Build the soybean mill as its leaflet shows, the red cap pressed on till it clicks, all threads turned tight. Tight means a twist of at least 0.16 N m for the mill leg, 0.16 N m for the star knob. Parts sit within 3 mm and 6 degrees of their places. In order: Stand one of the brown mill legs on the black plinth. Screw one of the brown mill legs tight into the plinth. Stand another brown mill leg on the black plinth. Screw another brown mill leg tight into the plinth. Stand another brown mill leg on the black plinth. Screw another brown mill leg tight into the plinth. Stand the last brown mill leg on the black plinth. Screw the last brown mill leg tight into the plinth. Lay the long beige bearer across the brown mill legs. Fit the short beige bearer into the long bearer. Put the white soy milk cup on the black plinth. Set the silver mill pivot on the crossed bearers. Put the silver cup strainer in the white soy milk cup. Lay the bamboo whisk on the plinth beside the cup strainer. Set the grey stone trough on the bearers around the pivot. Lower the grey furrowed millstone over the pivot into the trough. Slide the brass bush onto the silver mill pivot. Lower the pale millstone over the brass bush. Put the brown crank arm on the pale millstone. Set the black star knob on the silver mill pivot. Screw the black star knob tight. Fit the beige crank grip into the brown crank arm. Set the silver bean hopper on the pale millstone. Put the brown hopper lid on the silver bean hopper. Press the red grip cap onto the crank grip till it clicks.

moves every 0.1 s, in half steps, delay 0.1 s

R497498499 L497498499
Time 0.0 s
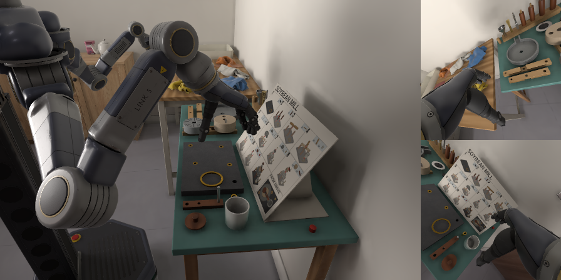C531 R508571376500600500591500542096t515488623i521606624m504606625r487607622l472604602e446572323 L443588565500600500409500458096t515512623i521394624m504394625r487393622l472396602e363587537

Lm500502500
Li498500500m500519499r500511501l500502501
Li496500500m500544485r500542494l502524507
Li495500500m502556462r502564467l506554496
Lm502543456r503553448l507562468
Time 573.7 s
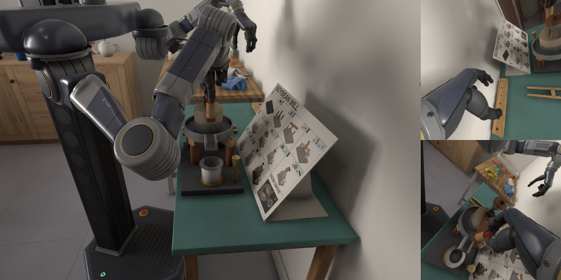C531 R500567423504600503492497600008t513535624i523558625m505557624r490543556l478542551e472560341 L534552528500600500438500578068t515495624i524412625m506412625r490460566l478461559e458542565

R496504502
R496500502
R496496502
R498496501
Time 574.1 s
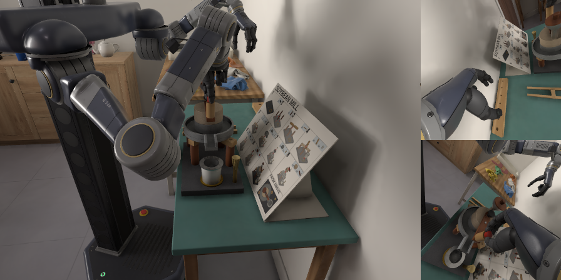C531 R500567423504600503492497600008t514535623i523558625m506558624r490543556l478542551e472560341 L534552529500600500438500578068t515495624i524412625m506412625r490460566l478461559e458542565

R497496499
hold
hold
hold
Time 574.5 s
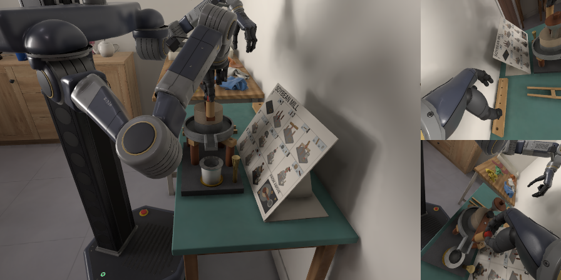C531 R500567424504600503492498600008t514535623i523558625m507558624r490543556l478542551e473559341 L534552529500600500438500578068t515495624i524412625m506412625r490460566l478461559e458542565

hold
hold
R497498497
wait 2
Rt505525490i498486494m499489495
R496498500
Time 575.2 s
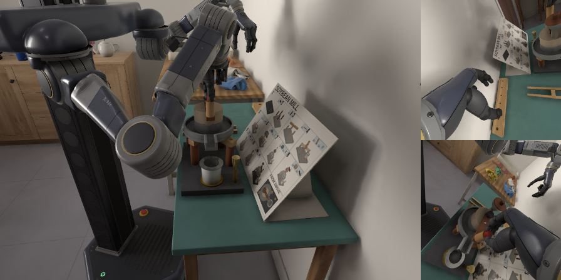C531 R500566424504600503492498600008t514536623i523559625m507558625r490543556l478542551e473559341 L534552529500600500438500578068t515495624i524412625m506412625r490460566l478461559e458542565

hold
hold
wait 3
R498500501
R496502502
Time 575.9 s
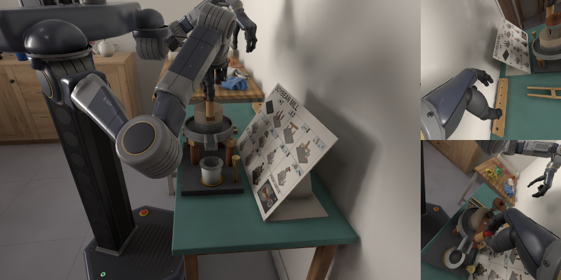C531 R499566424504600503492498600008t514536623i525558625m506558625r490543556l478542551e473559341 L534552529500600500438500578068t515495624i524412625m506412625r490460566l478461559e458542565

R495502504
R496502506
hold
Rt506526489i497488495
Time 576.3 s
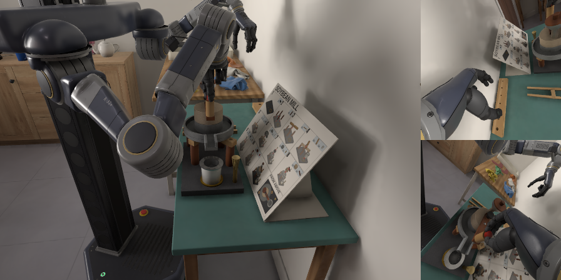C531 R499567424504600503492498600007t514535624i524557624m506557624r490543556l478542551e473559341 L534552528500600500438500578068t515495624i524412625m506412625r490460566l478461559e458542565

R496502502
R497500497
hold
R498500496
R498498496
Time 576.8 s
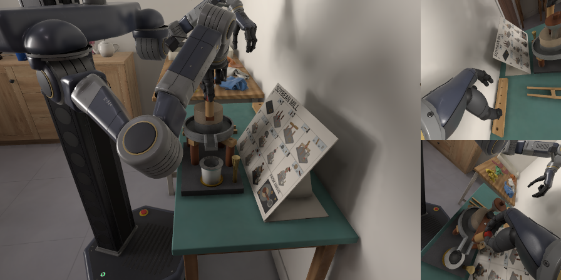C531 R499567424504600503492498600008t515535624i524558624m506557624r490543556l478542551e473559341 L534552529500600500438500578068t515495624i524412625m506412625r490460566l478461559e458542565

hold
hold
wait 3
R498500496
hold
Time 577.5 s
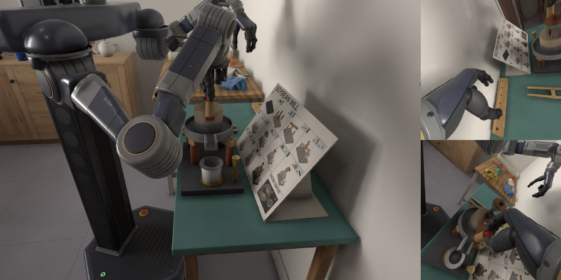C531 R499566424504600503492498600008t515535624i524558625m506558624r490543556l478542551e473559341 L534552529500600500438500578068t515495624i524412625m506412625r490460566l478461559e458542565

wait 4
Rt502513496i498493498m500495498
R497498499t500499500i500499500m500499500
Rt500499500i500501500m500501500
R497498499500502500500t500498500i500503500m500503500
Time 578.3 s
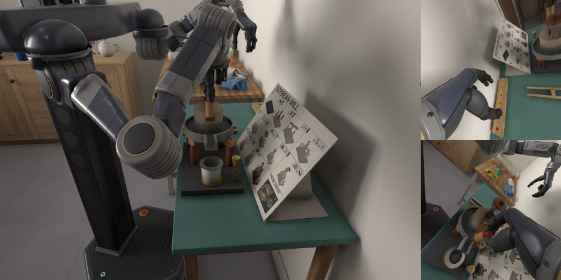C531 R499566424504600503492498600010t515533624i525559625m506559625r490543556l478542551e473560341 L534552529500600500438500578068t515495624i524412625m506412625r490460566l478461559e458542565

Rt501498500i500504500m500504500
R497498499500498500500t501492500i500509500m500509500r500499502l500499501
R497498499500500500500t500491500i500510500m500509500r500497503l501497503
Rt500493500i499506500r500498506l501498505
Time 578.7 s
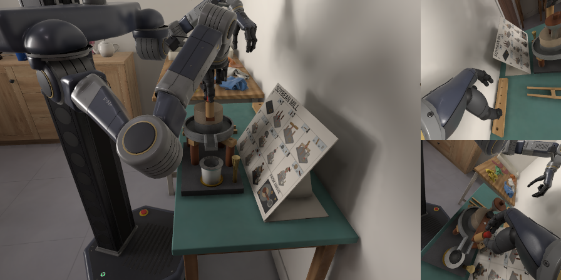C531 R500566424504600503492498600022t515528624i525565625m506565625r490542557l478541551e473559341 L534552529500600500438500578068t515495624i524412625m506412625r490460566l478461559e458542565

Rt500497500r500499504
Rr500500503
Rr500500502l500501503
Rr500500502
Rr500500502l500500503
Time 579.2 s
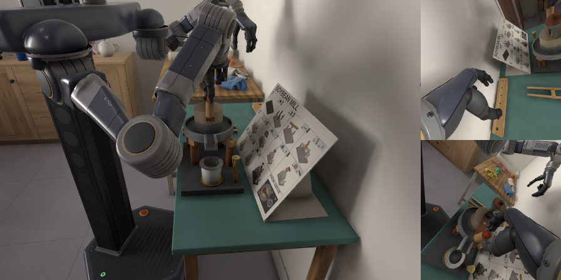C531 R500566424504600503493498600031t515524624i524569625m506570625r490540562l479539556e473559341 L534552529500600500438500578068t515495624i524412625m506412625r490460566l478461559e458542565

R495500502r500500502
R493500505r500500502
R494500507r500500502
R496500506
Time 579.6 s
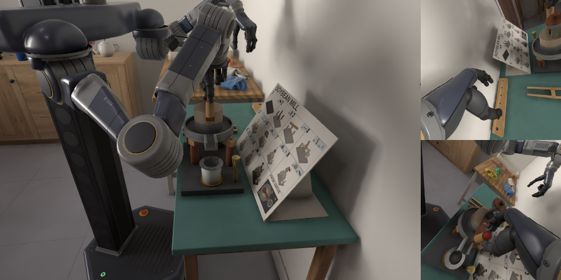C531 R499566424504600503493498600031t515524624i524569625m506570625r490540565l478539559e473559341 L534552529500600500438500578068t515495624i524412625m506412625r490460566l478461559e458542565

R496500506
R498498505
R497498503
R497500503
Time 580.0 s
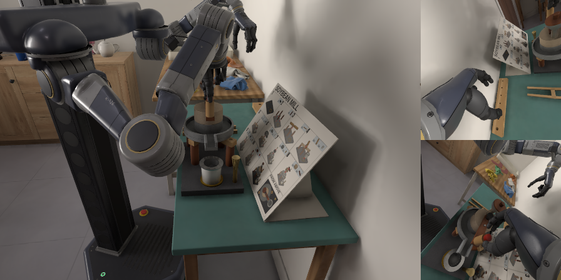C531 R499566426504600502493498600031t515523624i524569625m506570625r490540566l478539559e474559342 L534552529500600500438500578068t515495624i524412625m506412625r490460566l478461559e458542565

hold
hold
R498498496
Rt500501500
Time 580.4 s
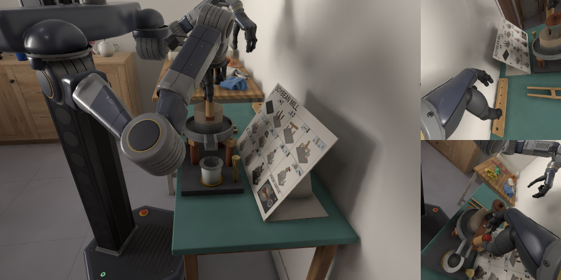C531 R499566427504600502493498600032t515523624i524569625m506570625r490540566l478539559e474559343 L534552529500600500438500578068t515495624i524412625m506412625r490460566l478461559e458542565

R498498495
R499500492
R498500490
R498498490
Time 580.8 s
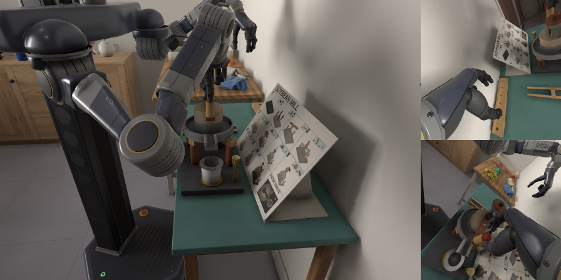C531 R499567425504600503493498600031t515524624i524569625m506570625r490540566l478539559e474559342 L534552529500600500438500578068t515495624i524412625m506412625r490460566l478461559e458542565

R497498493
R497500493
R498500495
hold
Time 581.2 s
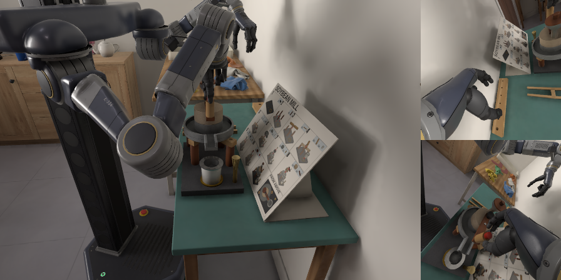C531 R499566424504600503493498600031t515524624i524569625m506570625r490540566l478539559e473560341 L534552529500600500438500578068t515495624i524412625m506412625r490460566l478461559e458542565

hold
R497480499t500491500i500510500m500509500
R498460495t500485500i500515500m500514500e509470500
R502450475500506500500m500513500e500464489
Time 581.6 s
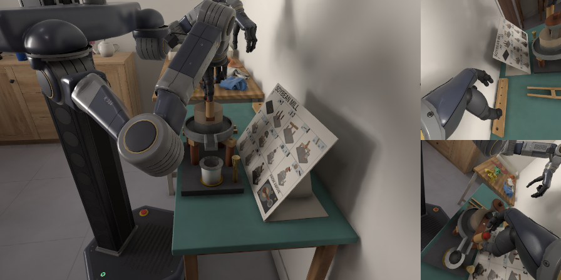C531 R499563424504600503493498600039t515520624i524574625m506574625r490540566l478539559e474559342 L534552529500600500438500578068t515495624i524412625m506412625r490460566l478461559e458542565

R507448451500514500500t500492500i500507500e486470478
R514460422500522500500e465482461
R519476400501528502500
R522488392499530503500
